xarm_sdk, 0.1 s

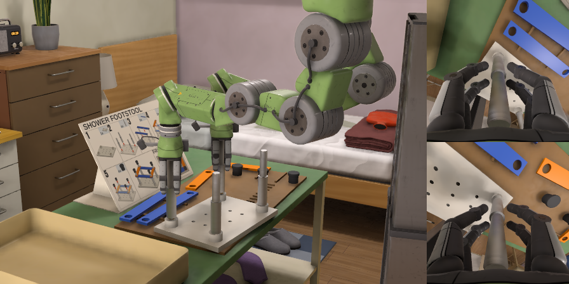R 432 -320 141, 0 1 -100, 32 -95 -1, 32, tips 18 -24 146, 18 24 147, -18 24 146, -18 -24 146. L 517 -89 143, 0 0 -100, 27 -96 0, 31, tips 18 23 146, 18 -24 146, -18 -24 146, -18 24 146. Base. Camera 7 1398 741, 24 -93 -29, -97 -26 1
right.set_servo_cartesian([432.0, -320.1, 141.1, -179.7, 0.0, 18.5])
right.set_gripper_position(213)
right.move_thumb(18.4, -23.9, 146.5)
right.move_index(18.4, 23.7, 146.6)
right.move_middle(-18.4, 24.1, 146.4)
right.move_ring(-18.4, -24.0, 146.4)
left.set_servo_cartesian([516.8, -89.3, 143.3, 179.9, -0.1, 15.6])
left.set_gripper_position(211)
left.move_thumb(18.2, 23.2, 146.4)
left.move_index(18.4, -24.1, 146.4)
left.move_middle(-18.4, -23.7, 146.3)
left.move_ring(-18.4, 24.2, 146.5)
base.move(0.0, 0.0, 0.0)

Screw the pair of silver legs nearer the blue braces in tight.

right.set_servo_cartesian([432.4, -319.8, 140.9, -179.7, 0.0, 18.3])
right.set_gripper_position(215)
right.move_thumb(18.6, -24.5, 146.4)
right.move_index(18.4, 23.6, 146.7)
right.move_middle(-18.4, 23.9, 146.3)
right.move_ring(-18.4, -24.5, 146.4)
left.set_servo_cartesian([516.9, -89.6, 143.7, 179.8, -0.2, 15.3])
left.set_gripper_position(210)
left.move_index(18.4, -23.9, 146.5)
left.move_middle(-18.4, -23.8, 146.0)
left.move_ring(-18.4, 24.3, 146.2)
base.move(-0.1, -0.1, 0.0)
